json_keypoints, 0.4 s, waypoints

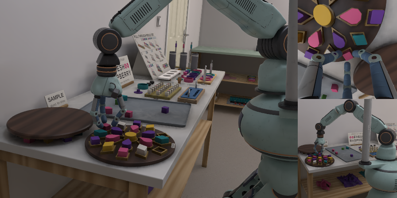R 422 407 45, 0 0 -100, 94 34 0, 31, tips 0 -24 146, 20 11 147, -20 11 146. Base. Camera -58 1112 365, 41 -87 -27, -89 -44 5
{"arm": {"points": [422.9, 407.2, 164.5, 398.5, 398.6, 44.6, 446.2, 416.1, 44.5], "thumb": [0.0, -23.7, 146.3], "index": [20.5, 11.4, 146.7], "middle": [-20.2, 11.3, 146.1]}, "base": [0.0, 0.0, 0.000]}

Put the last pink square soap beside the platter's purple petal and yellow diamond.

{"arm": {"points": [426.0, 387.7, 194.7, 401.2, 379.0, 74.9, 449.6, 396.5, 74.6], "thumb": [0.0, -22.9, 146.2], "index": [20.3, 11.8, 145.8], "middle": [-20.3, 11.4, 147.0]}, "base": [-0.5, 0.2, 0.000]}
